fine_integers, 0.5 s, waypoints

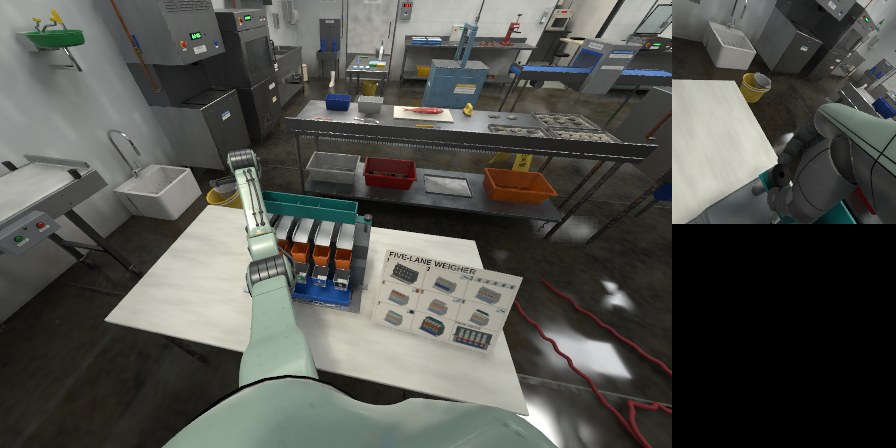R 857 -152 316, 1 0 -100, 98 -21 1, 17, tips 17 31 148, 23 81 150, 8 53 84, -13 50 75. Base. Head -33 45. Camera 98 -45 881, 59 -39 -71, -55 -83 0
85666,-15203,31574,24444,19718,136,1721,1740,3103,14789,2295,8121,15009,811,5346,8423,-1347,5032,7465,0,0,0,-5846,7863

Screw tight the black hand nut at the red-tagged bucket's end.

85649,-15237,31567,24455,19716,124,0,967,4945,14712,3312,6246,14730,808,5341,8429,-1344,5030,7387,6,2,1,-5874,7863
